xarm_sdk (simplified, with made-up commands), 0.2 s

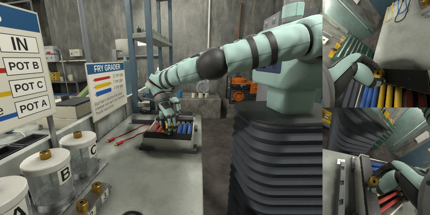R 444 -122 962, 0 -1 -100, -58 81 -1, 23, tips 12 21 105, 18 56 106, 3 56 105. L 477 82 959, 0 0 -100, 57 -82 0, 23, tips 13 -20 104, 18 -56 106, 3 -55 105. Base. Camera 460 731 1229, 6 -96 -26, -100 -5 -4
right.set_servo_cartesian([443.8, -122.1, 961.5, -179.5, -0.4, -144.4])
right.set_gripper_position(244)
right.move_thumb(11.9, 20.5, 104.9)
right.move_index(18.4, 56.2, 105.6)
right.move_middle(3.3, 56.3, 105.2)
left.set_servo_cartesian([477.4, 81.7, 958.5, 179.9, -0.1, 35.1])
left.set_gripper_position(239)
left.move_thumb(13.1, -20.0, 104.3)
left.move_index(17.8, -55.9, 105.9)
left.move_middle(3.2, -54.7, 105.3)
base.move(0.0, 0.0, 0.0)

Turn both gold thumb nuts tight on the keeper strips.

right.set_servo_cartesian([443.4, -121.7, 961.2, -179.9, 0.0, -172.1])
right.set_gripper_position(88)
right.move_thumb(13.3, 28.7, 103.0)
right.move_index(17.9, 52.6, 104.7)
right.move_middle(3.4, 54.0, 104.5)
left.set_servo_cartesian([478.4, 81.5, 959.1, 180.0, 0.0, 8.4])
left.set_gripper_position(80)
left.move_thumb(12.9, -25.3, 103.1)
left.move_index(17.4, -48.4, 104.0)
left.move_middle(3.4, -53.4, 104.6)
base.move(0.1, -0.1, 0.0)
